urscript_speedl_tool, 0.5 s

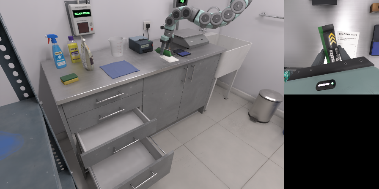R 185 479 1270, -11 99 11, 68 -1 73, 50. Base. Camera 1457, 1 58 81, 100 -2 0

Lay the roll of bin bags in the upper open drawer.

speedl(in_tool([0.008, 0.010, -0.012, 0.09, 0.00, -0.55]), a=5)
rq_move(167)
set_base([0.000, 0.000, 0.000])
